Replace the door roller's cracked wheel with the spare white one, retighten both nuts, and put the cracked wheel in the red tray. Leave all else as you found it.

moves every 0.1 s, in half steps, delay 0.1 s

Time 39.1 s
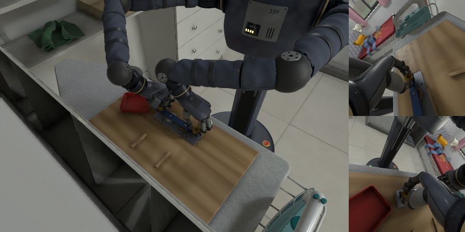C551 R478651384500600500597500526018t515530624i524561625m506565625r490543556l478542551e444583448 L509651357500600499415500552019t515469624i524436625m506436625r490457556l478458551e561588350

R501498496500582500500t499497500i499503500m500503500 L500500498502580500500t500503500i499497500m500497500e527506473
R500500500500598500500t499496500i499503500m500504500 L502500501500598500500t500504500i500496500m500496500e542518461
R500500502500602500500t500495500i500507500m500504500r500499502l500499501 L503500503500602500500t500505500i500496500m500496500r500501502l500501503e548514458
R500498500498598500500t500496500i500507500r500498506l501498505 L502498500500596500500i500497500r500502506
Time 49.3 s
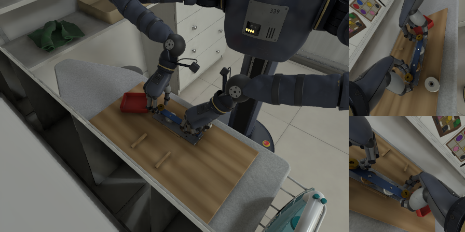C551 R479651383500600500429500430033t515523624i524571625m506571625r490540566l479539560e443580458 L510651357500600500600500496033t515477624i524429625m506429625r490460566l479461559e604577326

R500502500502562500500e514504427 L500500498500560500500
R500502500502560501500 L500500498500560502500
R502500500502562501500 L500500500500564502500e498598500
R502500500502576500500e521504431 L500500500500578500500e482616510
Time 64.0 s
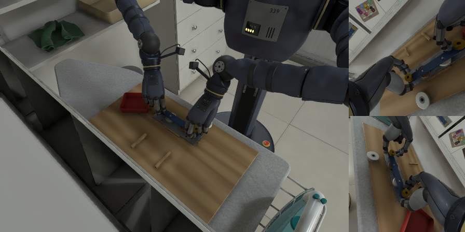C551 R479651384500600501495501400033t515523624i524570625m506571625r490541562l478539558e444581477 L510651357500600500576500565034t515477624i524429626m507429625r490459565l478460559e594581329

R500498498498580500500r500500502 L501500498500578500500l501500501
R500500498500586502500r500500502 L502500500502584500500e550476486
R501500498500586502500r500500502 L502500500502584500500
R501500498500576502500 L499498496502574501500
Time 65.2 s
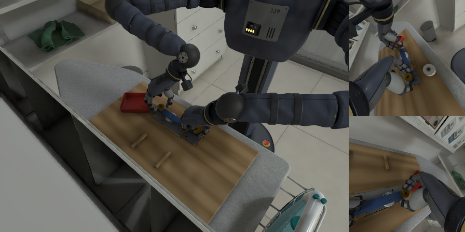C551 R479651383500600500400500491033t515523624i524571625m506571625r490540566l478539559e446585440 L510651357500600500576500435034t515477624i524429626m507429625r490460566l479460559e604590326

hold
hold
hold
hold
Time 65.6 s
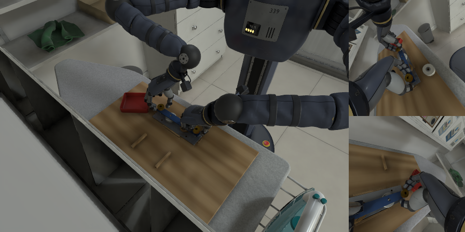C551 R479651384500600500400500492033t515523624i524571625m506571625r490540566l478539559e447585439 L510651357500600501574501433034t515477624i524429626m507429625r490460566l479460559e603592327

L500502498
L500502500498500499500
hold
L500500500500500500500
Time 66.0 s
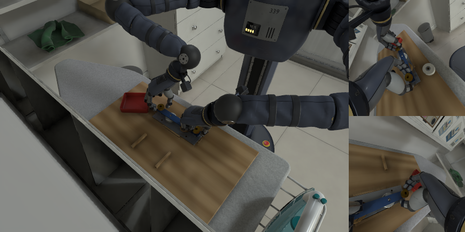C551 R479651384500600500400500492033t515523624i524571625m506571625r490540566l478539559e447585439 L510651357500600500574500433034t515477624i524429626m507429625r490460566l479460559e603592327

hold
Ri500499500m500498500 Lt500499500i500503500m500502500
Rt500509500i500491500m500495500 L500500500500498500500t500495500i500506500m500505500
R500498500500498500500 L500500502500496500500i500506500m500505500
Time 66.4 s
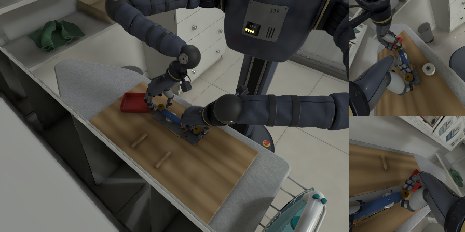C551 R479651384500600500400500492032t515523624i524570625m506570625r490540566l478539559e447585439 L510651356500600500575500433032t515477624i524431626m507430625r490460566l479460559e603592327

R500500500500496500500t500503500i500496500m500495500 L500498502500496500500t500496500i500506500m500505500
R500500500500494500500t500498500m500495500 L500498500500496500500t500496500i500504500m500505500
R500500500500494500500t500503499i499498499m500499499 L500500498500494500500t500496500
R500500500500492500500t501509498i499495499m500498498r500501498l501500498 L500500500500490500500t500498500i500503499m500501499
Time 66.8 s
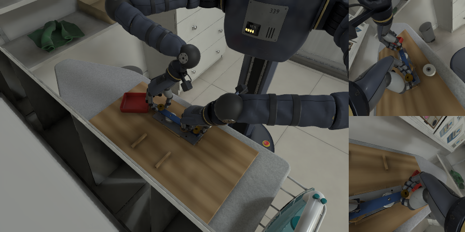C551 R478651384500600500401500489021t515528624i524564625m506564625r490540566l478539559e447585439 L510651357500600500577500436021t515471624i524436626m507436626r490460566l479460559e604592326

R502500500500474500500r500500497 L502500500500474500500t500495499i499505499m500503499e507474496
R500498500500450500500t500505499i500497500m500499500r500500497l501500497 L502500500500452500500t501490497i499507498m499505498r500500497l500500497
R499498502500438498500t500506499i500496499r500500497e486486563 L500500500498438500500t502487496i498509497m499507497
R500500502500434498500t500508498m500498499r500500497l500500498 L500500500500434500500r500500497e510472498
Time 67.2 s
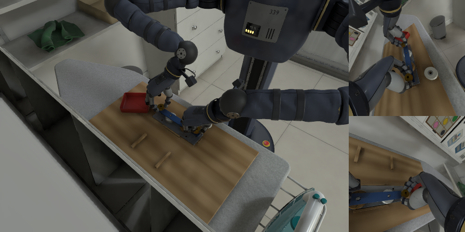C551 R479651384500600500409500459019t516529624i524564625m506564625r490540562l479539556e444584448 L510651357500600500593500463018t515470624i524437626m506437625r490460563l479460557e606584326

R500500502500434500500t500509498i499495499m500497499r500500497l500500498 L500500500500434500500t501493498i498506498m500504498r500500497l501499498
R500500500500434500500t500510497i499494498m500496498r500500497l500501498 L502500500500434500500t502492498i499506498r500500497l501499498
R500500500500428500500t500511497i499493498l500501498e497494583 L502500500500428500500t502489497i499508498m500505498r500500497l500499498e497550503
R500500502500416498500t499513497i499492498m500495499r500501498l500501498 L500500500500416500500t502488496m500506498r500500497l500500498
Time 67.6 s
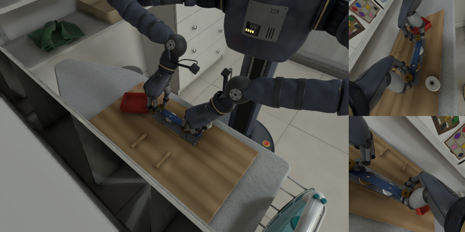C551 R479651384500600501440500420018t516530624i524563625m506563624r491540559l479540553e443582463 L510651357500600500599500511018t515470624i524438625m506437625r490460560l479459555e606586326

R500500502500412498500m500495499r499501498l500501498 L500498500500410500500l500500498
R499500502500416498500e507488564 L498498500498414500500i498509497r500499498l500499498
R499500502500422498500 L498500500500420500500l500499498
R498500500500426498500t502511496i498492497m500493497r500501499l500501499e505478519 L500500500500426500500
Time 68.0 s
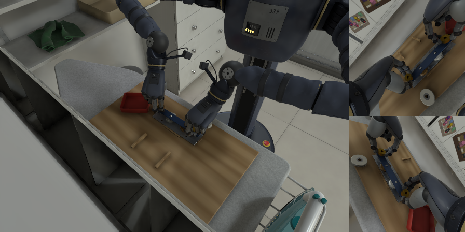C551 R479651384500600501497501400017t514531624i525563626m506564625r490541557l478541552e444580477 L510651357499600500574500567018t515470624i525438625m506438625r491459558l478459552e596593329

R498502500500432498500 L500502502500432498500r499499499
R498500500500436498500 L499500502500436498500
R498500500500436498500t502512497m500494498r500502499e498512492 L499500502500436498500e445514527
R498500499500432498500e496530484 L500500500500432498500m500504499r500499499
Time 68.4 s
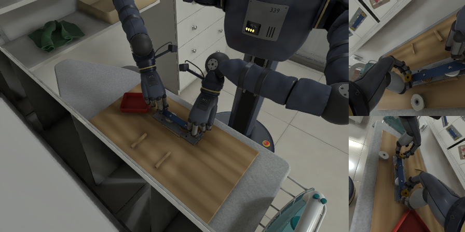C551 R478651384499600501544501410018t515531624i524563625m506563624r490542556l478542551e444579477 L510651357500600500534500594018t515470624i524438625m506438625r490459557l478458551e585597334

R500500500500430498500e495538477 L500500500500430498500e442490532
R500500500500422498500 L498500500500422500500e436460536
R500500500501410498500 L498500500500410500500e436474542
R500500500502400500500e498520420 L500500500500402500500e444488542
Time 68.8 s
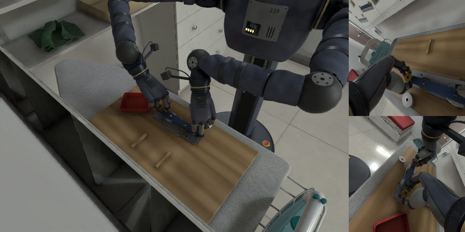C551 R478651384500600500581500441018t515531624i524563625m507564625r490543556l478542551e443584472 L510651357500600500485500599018t515470624i524438625m506438625r490458556l478458551e575594339

R501500498500396500500 L500500500500400498500e447476543
R501498498500420498500 L500498498500420498500e459470534
R502496500501460498500 L500494500500460500500
R502492501 L502492500
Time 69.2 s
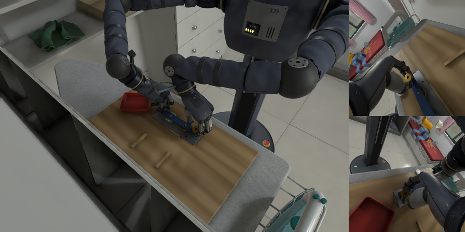C551 R478651384501600500600499501018t515531624i524563625m507563625r490543556l478542551e443587456 L509651357501600500430500571018t515470624i524438625m506438625r490458556l478458551e564589348

R502488501t501508498i499494499m499496499 L502488500e501488498
R500486500 L500486500e498480500
R500484500 L499484502
R500486500 L500488502500500500500
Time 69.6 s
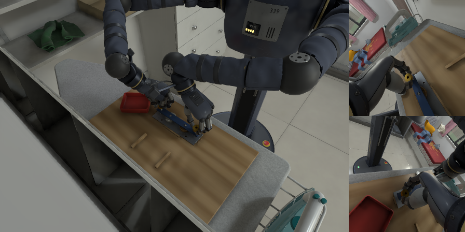C551 R478648384501600501600499502018t515530624i524563626m506563625r490543556l478542551e443586455 L509648357500600500429500571018t515470624i524438625m506438625r490458556l478458551e564587348

R502492500 L502492500
R500494500
R500496500 L500496500
hold
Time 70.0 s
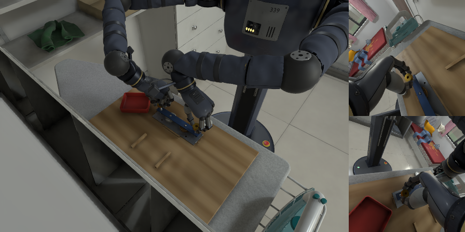C551 R478647384500600501600500502018t515530624i524563626m506563625r490543556l478542551e443585455 L510647357500600500429500570018t515470624i524438625m506438625r490458556l478458551e564585348

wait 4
R502500500
L500498502
hold
hold
hold
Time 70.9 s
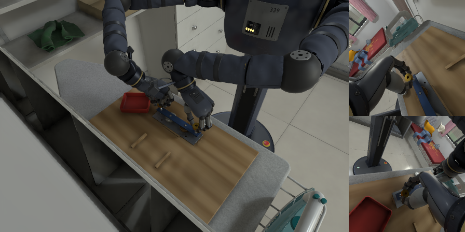C551 R478647384500600501600500502018t515530624i524563626m506563625r490543556l478542551e443585455 L509647357500600500429500571018t515470624i524438625m506438625r490458556l478458551e564585348

R502498508498506500500 L505500495500506500500
R502498516500512500500 L512500489500514500500
R500498527500522500500 L521500483500522500500
R498500535500532500500 L528498479500530500500
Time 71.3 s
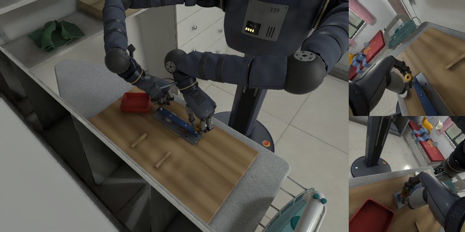C551 R478646386500600500600500496018t515530624i524563626m506563625r490543556l478542551e443585458 L511647356500600500434500575018t515470624i524438625m506438625r490458556l478458551e566585346

R497500540500536500500 L531498474500536500500
R499500541500538500500 L530500472500538500500
R499498541500538500500 L530500472500536500500e546476469
R499500541500536500500 L531502474500536500500e548476470
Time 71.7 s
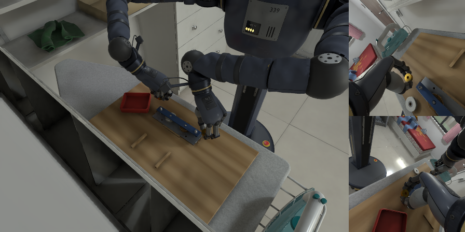C551 R478647395500600500594500466018t515530624i524563626m506563625r490543556l478542551e444585477 L518647349500600500459500591018t515470624i524438625m506438625r490458556l478458551e577580338

R498510533500530500500 L526510478500530500500e542486476
R500522525500522500500 L519520483500522500500
R499536515500512500500 L510534489500512500500
R499544504 L503544495
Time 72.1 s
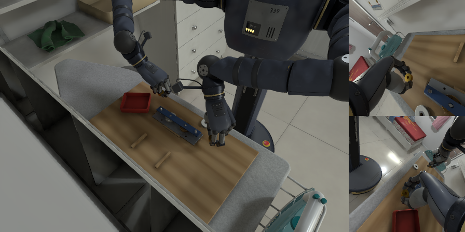C551 R478651401500600500587500451018t515530624i524563626m506563625r490543556l478542551e445586486 L522651346500600500475500597018t515470624i524438625m506438625r490458556l478458551e583580334

R500540500 L500540500
R500530500 L500530500500500500500
R500518502 L502518500
R500510502 L502510501
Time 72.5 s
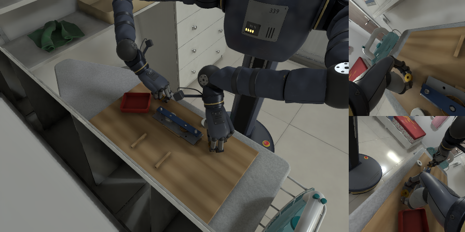C551 R477658401500600500587500451018t515530624i524563626m506563625r490543556l478542551e445588485 L522658345500600500475500597018t515470624i524438625m506438625r490458556l478458551e583584334

L500504502
hold
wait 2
Rt500504499i499497499m500498499 Lt501494499i499504499m500502499
Rt501500500i500500501m500499500 L500498500t501500500i500501500m500501500
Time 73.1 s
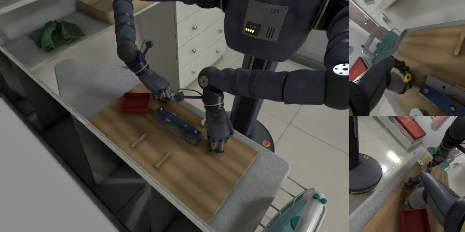C551 R478658401500600500587500451018t515530624i524563626m506563625r490543556l478542551e445588485 L522658346500600500475500597018t515470624i524438625m506438625r490458556l478458551e582585334

Rt500499500i500502500m500502500 Lt500501500i500498500m500498500
R500498500t500498500i500503500m500503500 Lt500502500i500497500m500497500
Rt500497500i500504499m500504500 Lt500503500i500496500m500496500
Rt500492500i500508500m500508500r500499502l500499501 Lt500508500i500491500m500491500r500501502l500501501
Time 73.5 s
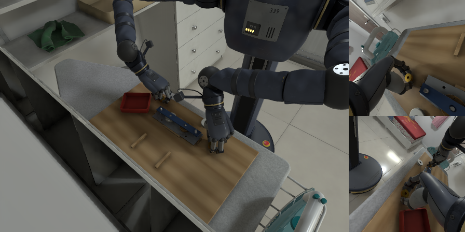C551 R477658401500600500587500451023t515528624i524566626m506566625r490543556l478542551e445588485 L522658346500600500475500597023t515473624i525436626m506435625r490458556l478458551e582584334

Ri500508500m500507500r500496504l501497503 Li499491500m500491500r500503503l500502504
Rr500499505l500499504 Lr500501506l500501503
Rt500498500r500499503l500499503 Lr500500504l501501505
Rm501501501r500501504l500501504 Lr500501503
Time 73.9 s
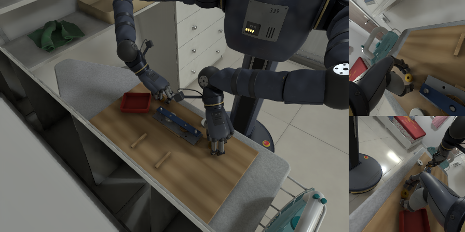C551 R477658401500600500587500451038t515521624i524574626m506573625r490541560l478540554e445588485 L522658346500600500475500597039t515480624i524426626m506426625r490460561l478460555e582584334

R502496500t500499500r500500504l501499504 L500496500r500500502l501501504
R502488500m500501500l501499504 L500488500r500500502l500500502
R500476500r500500502 L500474500r500500502l500500502
R500460500e500486508 L500460502500502500500r500500502
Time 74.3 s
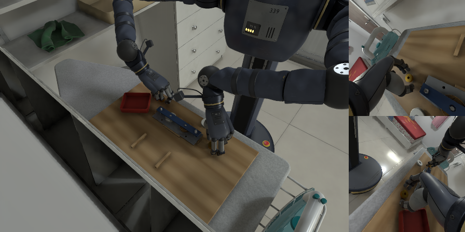C551 R478656401500600500587500451039t515520624i524574626m506574625r490541564l479539559e445587485 L522656346500600500475500597040t515481624i524426626m506426625r490460564l479461559e583583334

R498452499500508500500r500499501e503484512 L492456508500510500500
R493454496500518500500 L478462520500524500500
R486466493500532500500r500499501 L459476536500540500500e480476513
R477478489500548500500 L442488551500554500500e472480519
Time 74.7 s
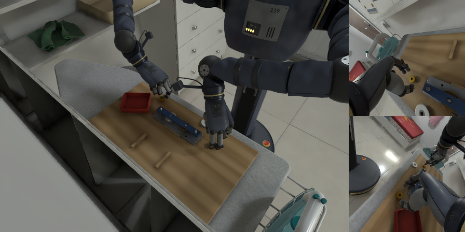C551 R477647400500600500582500443040t515520624i524574626m506574625r490540566l479539559e446585489 L519648348500600500487500599040t515481624i524426626m506426625r490460565l479461560e581578335

R470484486500560500500 L432496559500564500500e472484519
R468488485500566500500 L430500562500570500500e472494519
R469490483500566500500 L432498561500568500500e474492519
R474492484500564500500 L436500558500564502500e477504516
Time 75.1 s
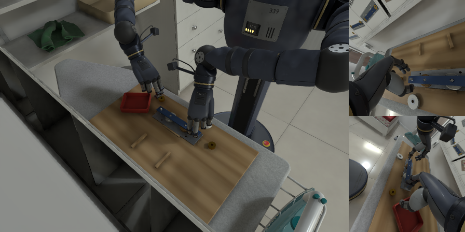C551 R470644397500600500550500413040t515520624i524574626m506574625r490540566l479539560e448585495 L505647361501600500534500594040t515481624i524426626m506426625r490460565l479461560e575575339

R478494487500552500500 L445500548500554502500e487522507
R484496492500536500500 L463502533502538501500e498536499
R490496494500522500500 L479500517502522501500e503532495
L493500504500508502500e501516498
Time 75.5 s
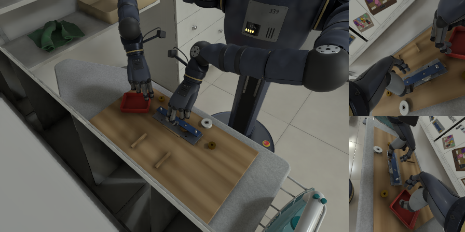C551 R466643395500600500520500402040t515520624i524574626m506574625r490540566l479539560e449585496 L495647369501600500562500578040t515481624i524426626m506426625r490460565l479461560e573579341

Le500504500
Re500496500
hold
L500500500
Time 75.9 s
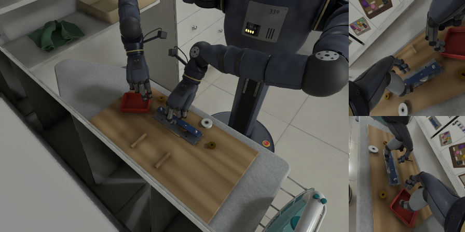C551 R466642395500600500516500401040t515520624i524574626m506574625r490540566l479539560e449584496 L494647370500600500565500576040t515481624i524426626m506426625r490460565l479461560e573580340

L500506500t500498501i500502500m500501500e498518500
L498512500t500493499i500504499m500503499r500499499l500500499e498528500
L498524500t500498500i500502500m500501500r500500501l500500499e500536500
L499530502t500501500i500499500r500500501l501500500e502546500
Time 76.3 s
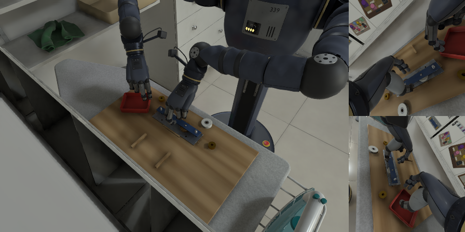C551 R466643395500600500516500401040t515520624i524574626m506574625r490540566l479539560e449584496 L494649370500600500565500576036t515478624i524428625m506427625r490460565l479461560e573583340

L500528502l500500501e506550499
L500522500e504540501
L500514500e502524501
L500506500
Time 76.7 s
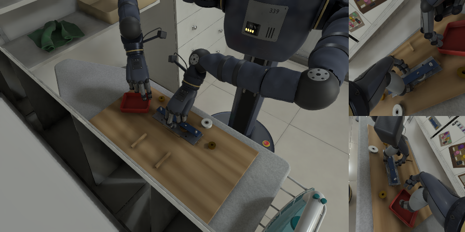C551 R466643395500600500516500401040t515520624i524574626m506574625r490540566l479539560e449584496 L493654370500600500565500576037t515479624i524427625m506427625r490460566l478461560e574593340

hold
hold
L502500500
Lt500492500i500508500m500508500
Lt500488500i500512500m500512500
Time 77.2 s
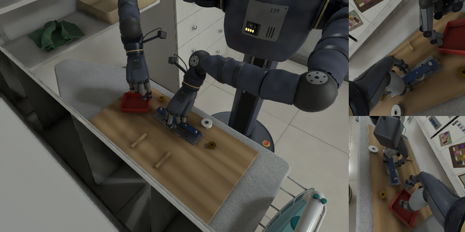C551 R466643395500600500516500401040t515520624i524574626m506574625r490540566l479539560e449584496 L494655370500600500565500576037t515479624i524427625m506427625r490460566l478461560e574594340

Lt500497500i500504500m500503500
Lt500495499i500501499m500501499r500500499l501500499
Lt501493498i499502499m500502498r500500497l501500497
hold
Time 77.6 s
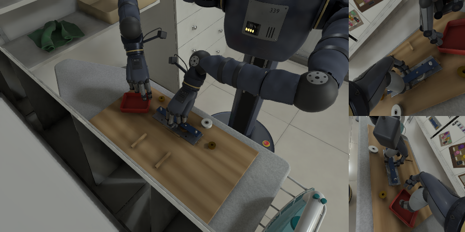C551 R466643395500600500516500401040t515520624i524574626m506574625r490540566l479539560e449584496 L494655370500600500565500576023t515472624i524434625m506434625r490460566l479461559e574594340

Lt501493498i500503499m500503499r500500497l501500497
Li500503499r500500497l501500497
Lr500500497
Lr500500497l500500498
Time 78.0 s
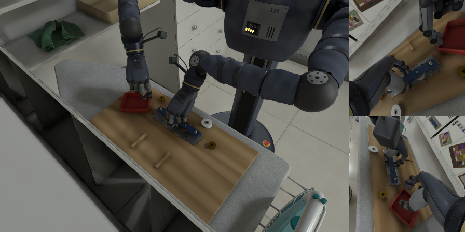C551 R466643395500600500516500401040t515520624i524574626m506574625r490540566l479539560e449584496 L494655370500600500565500576021t515471624i524435625m506435624r490460562l479461555e574594340

L500498500r500500497l500500498
L500496500t500493499l500500498
L500492500
L500488500r499499498l500499499
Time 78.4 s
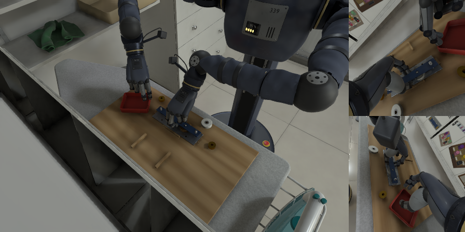C551 R466643395500600500516500401040t515520624i524574626m506574625r490540566l479539560e449584496 L494655370500600500565500576021t515471624i524435625m506435624r491460559l479461553e574594340

L500486498
L500486498
L500486500t501492498i499504499m500503499r500498499l500499499
L500484500
